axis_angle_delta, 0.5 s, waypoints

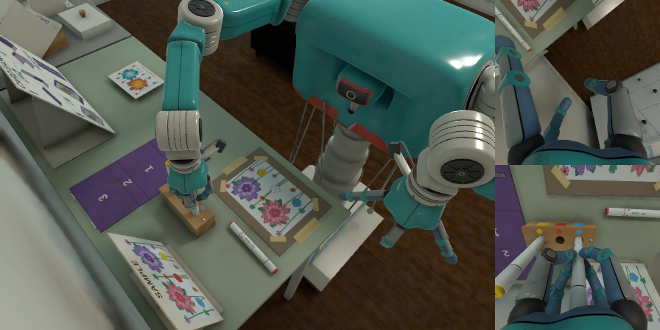R 581 -86 118, 1 0 -100, 71 71 1, 11, tips 0 -11 122, 13 0 122, 0 13 123, -11 0 123. L 411 262 239, -1 0 -100, -99 -17 1, 32, tips 0 23 123, 96 0 109, 0 -23 123, -94 0 110. Base. Camera 766 254 740, -43 -41 -80, -72 70 3

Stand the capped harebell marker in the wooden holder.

right position: 0.0 0.0 -1.3; rotation: 0.86 -0.49 0.15 0.2; gripper: 0.0; thumb: 0.0 1.4 -0.9; index: -2.3 0.0 -1.5; middle: 0.0 -2.6 -1.7; ring: 2.4 0.0 -1.6
left position: 0.0 0.0 0.0; rotation: -0.83 -0.56 -0.10 0.1; thumb: 0.0 0.0 0.0; index: 0.1 0.0 -0.1; middle: 0.0 0.0 0.0; ring: -0.3 0.0 -0.3
base: 0.1 0.0 0.0
